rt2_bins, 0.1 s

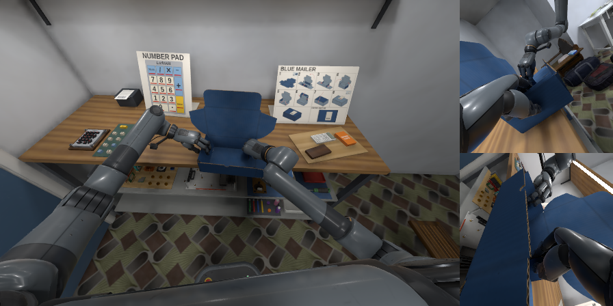R 569 -145 903, 55 -11 -83, 58 76 28, 0, tips 11 39 121, 24 51 124, 6 53 126, -14 43 56. L 593 82 906, -5 -37 -93, 18 91 -37, 18, tips 17 -49 123, 27 -84 125, 6 -83 125, -14 -42 55. Base. Head -6 49. Camera 121 -6 1434, 65 -7 -76, -10 -100 0

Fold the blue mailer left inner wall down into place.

0 128 128 128 128 128 128 255 128 128 128 128 128 128 128 128 128 128 128 128 128 128 128 128 128 128 246 128 129 128 128 128 128 128 128 128 128 128 128 128 128 128 128 128
